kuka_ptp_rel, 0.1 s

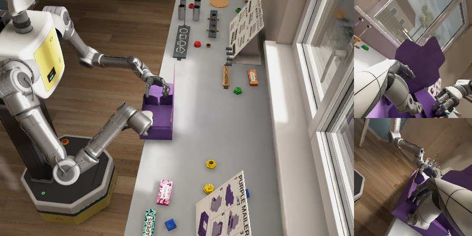R joints 29 33 -24 115 76 -84 -42, 551 -108 843, 8 12 -99, -8 99 12, 35, tips 15 26 133, 25 77 135, 7 77 135, -11 43 68. L joints 3 25 -13 114 92 -31 16, 564 97 878, 6 -99 -9, -97 -3 -24, 70, tips 12 -9 135, 25 -95 135, 6 -96 135, -10 -97 131. Torso joints 691. Base. Camera 784 -1111 2056, -6 67 -74, 99 11 2

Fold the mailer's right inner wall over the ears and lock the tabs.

R: PTP_REL {A1 0.43, A2 0.05, A3 -0.40, A4 -0.22, A5 -0.08, A6 -0.50, A7 0.42}
R: GRIP(31.0)
L: GRIP(74.3)
